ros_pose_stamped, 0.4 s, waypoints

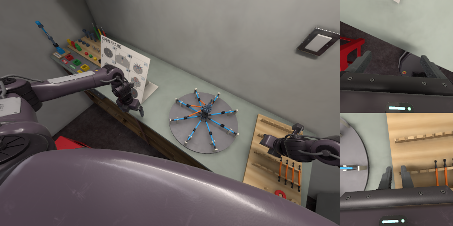R 417 -379 876, 39 -10 -91, -27 -96 -1, 20. L 436 332 828, 0 0 -100, 0 -100 0, 110. Base. Camera 120 17 1482, 49 13 -86, 26 -96 0
right_pose: {position: {x: 0.4172, y: -0.3792, z: 0.8762}, orientation: {x: 0.969, y: -0.132, z: 0.207, w: 0.024}}
right_gripper: {position: 0.0197}
left_pose: {position: {x: 0.4356, y: 0.3321, z: 0.8282}, orientation: {x: 1.000, y: 0.000, z: -0.001, w: 0.001}}
left_gripper: {position: 0.1100}
base: {forward: 0.0000, left: 0.0000, turn_left: 0.000}

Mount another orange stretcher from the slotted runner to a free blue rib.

right_pose: {position: {x: 0.3458, y: -0.4877, z: 0.8296}, orientation: {x: 0.950, y: -0.112, z: 0.290, w: 0.034}}
left_pose: {position: {x: 0.4356, y: 0.3321, z: 0.8286}, orientation: {x: 1.000, y: 0.000, z: 0.000, w: 0.001}}
